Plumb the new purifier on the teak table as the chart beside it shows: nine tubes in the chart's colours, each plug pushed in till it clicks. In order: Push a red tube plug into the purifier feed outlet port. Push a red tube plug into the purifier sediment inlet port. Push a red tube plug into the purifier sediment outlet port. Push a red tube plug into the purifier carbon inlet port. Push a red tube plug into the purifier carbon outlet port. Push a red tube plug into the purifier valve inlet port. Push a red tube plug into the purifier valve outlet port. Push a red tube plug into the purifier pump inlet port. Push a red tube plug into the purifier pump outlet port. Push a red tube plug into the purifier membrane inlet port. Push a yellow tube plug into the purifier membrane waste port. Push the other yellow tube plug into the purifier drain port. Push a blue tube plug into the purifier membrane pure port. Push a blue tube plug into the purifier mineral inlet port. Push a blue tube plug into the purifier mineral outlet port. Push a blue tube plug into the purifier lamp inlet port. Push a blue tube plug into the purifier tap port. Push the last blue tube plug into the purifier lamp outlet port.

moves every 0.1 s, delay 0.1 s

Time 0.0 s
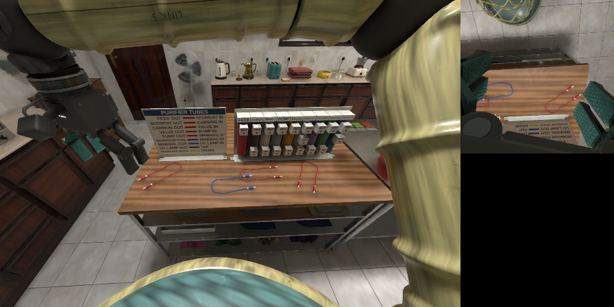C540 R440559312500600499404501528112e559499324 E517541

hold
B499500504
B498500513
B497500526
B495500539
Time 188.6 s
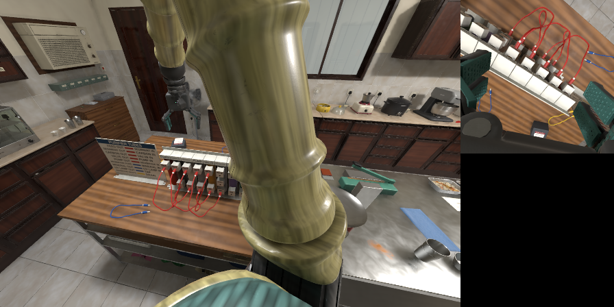C536 R450578402500600500401500485112e489460305 E446536

R499499498 B500500578
B500500576
R500499499 B500500572
B500500568
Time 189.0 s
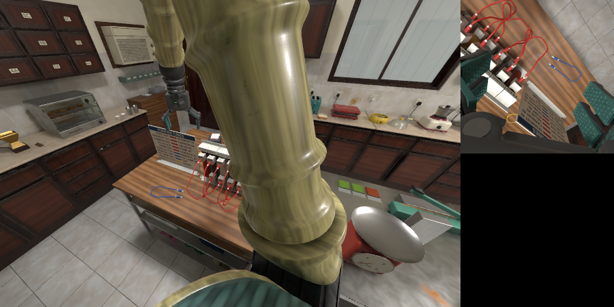C536 R449578402500600500401500485112e489460305 E446536

R501500500 B500500562
R501500500 B500500555
B500500546
R502499500 B500500536
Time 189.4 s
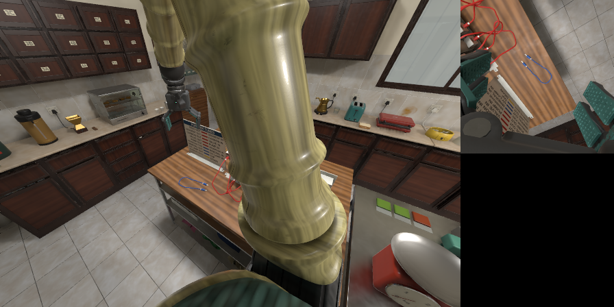C536 R450578402500600500401500485112e489460305 E446536

B500500526
B500500516
R502500500
B504500498
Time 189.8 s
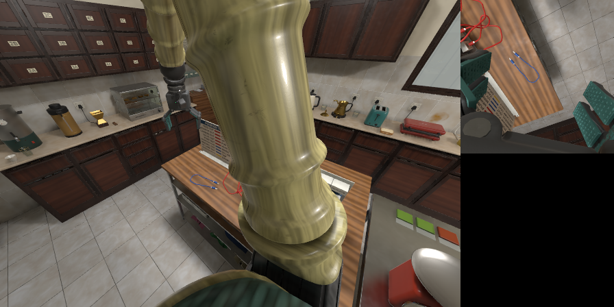C536 R450578402500600500401500485112e490460305 E446536

B511500492
B518500487
B524500483
B531499478
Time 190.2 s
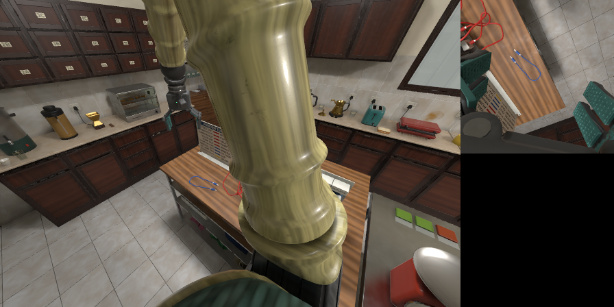C536 R450578402500600500401500485112e490460306 E446536

R500500500 B537499473
R501500501 B543499471
B548499467
B553498463
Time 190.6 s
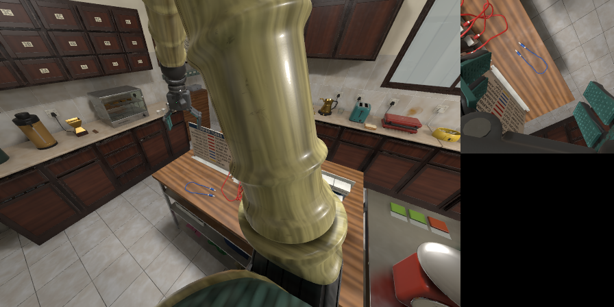C536 R450578402500600500401500485112e490460306 E446536

B557498460
R501500501 B560498460
B563497457
B565497455
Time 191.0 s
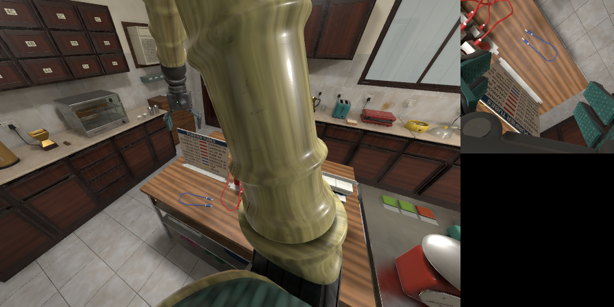C536 R451578402500600500401500485112e490460306 E446536

B567497456
B567497455
B566497455
B565497457
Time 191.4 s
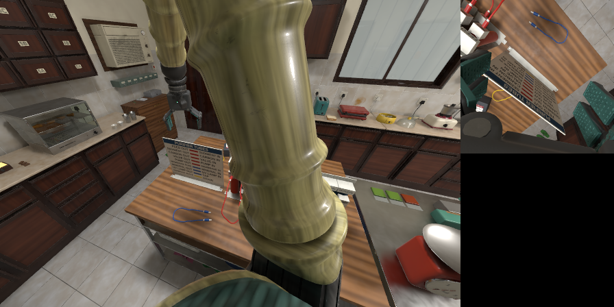C536 R451578402500600500401500485112e490460306 E446536

B563497458
B560498460
B557498462
B553498463
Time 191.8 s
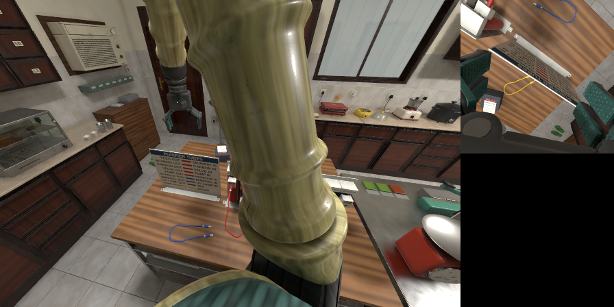C536 R451578402500600500401500485112e490460306 E446536

B548498467
B543499471
B537499475
B531499478
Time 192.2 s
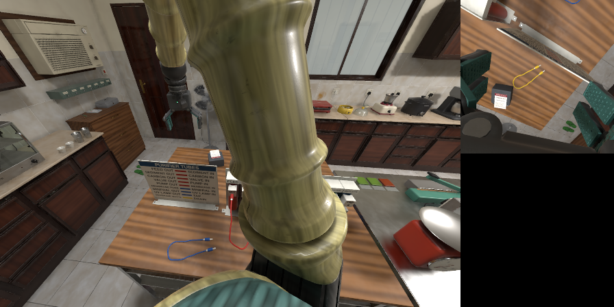C536 R451578402500600500401500485112e490460305 E446536

R500499498 B525499483
R500499498 B518499489
B511499494
hold
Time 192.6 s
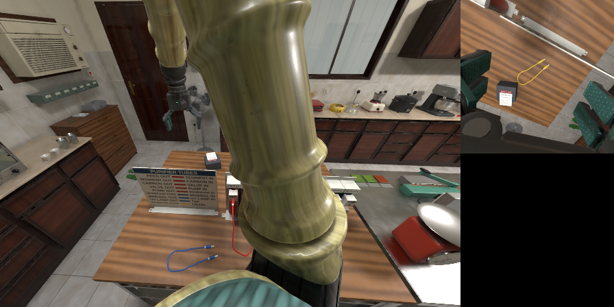C536 R450579402500600499401500486112e490460305 E446536

hold
hold
hold
hold
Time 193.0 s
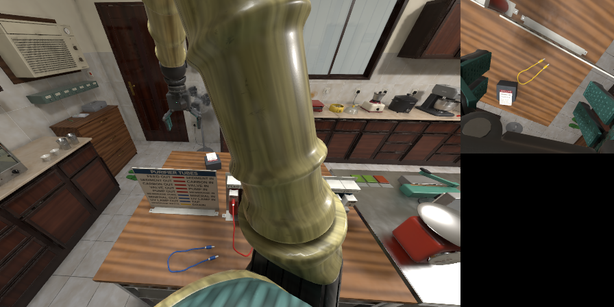C536 R450578402500600500401500485112e489460306 E446536

hold
hold
R500500499500499500460 B500500500
R499503502500493500460
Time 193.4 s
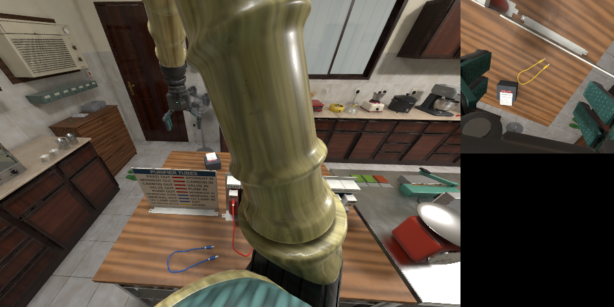C536 R450578402500600500401500485108e490460306 E446536

R497507506500486500460
R495510510500478500460
R494512512500472500460
R494514512500470500500
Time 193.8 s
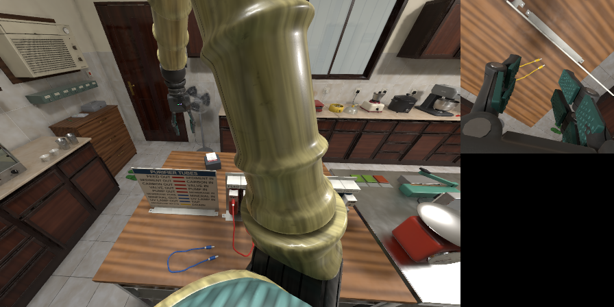C536 R448583406500600500411500455031e495461315 E446536

R494515512500469500500
R493514513500468500500
R493514513500468500500
R494515513500469501500
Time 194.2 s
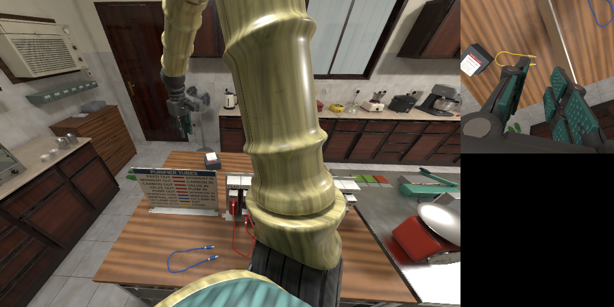C536 R445589412501600499443500418030e502464330 E446536

R493514513501469501500
R493514512501468500500
R494515512500468500500
R493515512500469500500
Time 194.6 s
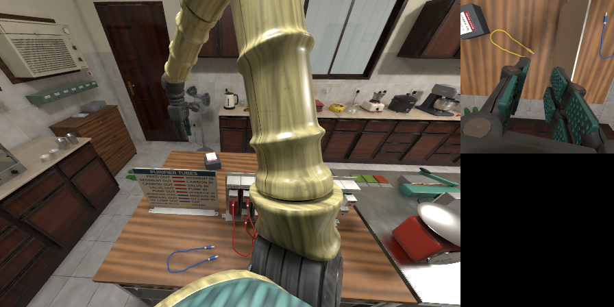C536 R442596418501600500489500401030e509470344 E446536

R493514513500469501500
R494514513500468501500
R494514512500469500500
R493514512500469500500
